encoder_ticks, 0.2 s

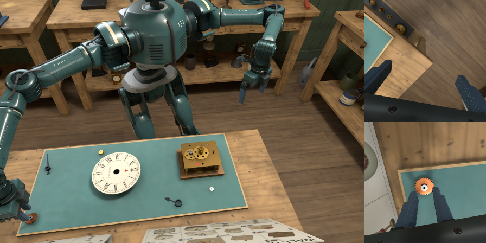R joints 87 84 -107 54 102 -74 -101, 334 -706 863, 0 0 -100, -93 37 0, 26. L joints 99 48 -94 108 -83 91 -120, 438 197 993, 0 0 -100, 0 100 0, 110. Torso joints 385. Base. Camera 880 -482 1632, -55 40 -73, 58 81 1
3034,3004,832,2657,3208,1207,902,26,3176,2593,979,3274,1100,3082,679,110,385,0,0,2048

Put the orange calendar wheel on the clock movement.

2996,2979,822,2624,3242,1234,886,24,3177,2594,980,3275,1100,3082,679,110,385,0,0,2048
